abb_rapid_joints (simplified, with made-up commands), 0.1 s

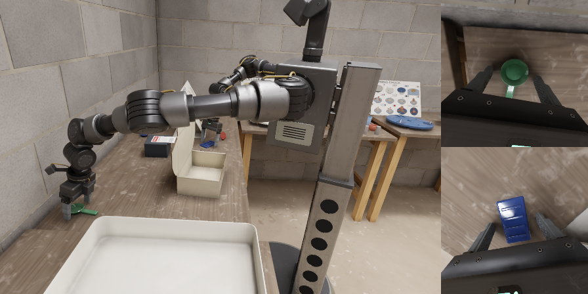R joints 92 32 -122 97 -46 1 -103, 533 -211 17, 5 22 -98, 97 -23 0, 88. L joints 86 38 -122 46 -50 14 -60, 664 524 18, 22 5 -97, 22 -97 0, 87. Torso joints 714. Base. Camera -40 987 581, 35 -84 -41, -91 -41 5
T_ROB_R: MoveAbsJ [92.5,31.9,-122.5,97.0,-46.3,1.4,-102.6], v10, fine, tool0;
T_ROB_R: g_MoveTo 87.8;
T_ROB_L: MoveAbsJ [86.3,38.4,-121.7,46.1,-50.3,14.1,-59.8], v10, fine, tool0;
T_ROB_L: g_MoveTo 87.4;
Set_torso [714.0];
Set_base [0.0,0.0,0.0];

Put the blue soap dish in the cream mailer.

T_ROB_R: MoveAbsJ [92.1,31.9,-122.5,96.8,-46.0,1.1,-102.8], v40, fine, tool0;
T_ROB_L: MoveAbsJ [85.9,38.4,-121.7,46.0,-49.8,14.0,-59.8], v40, fine, tool0;
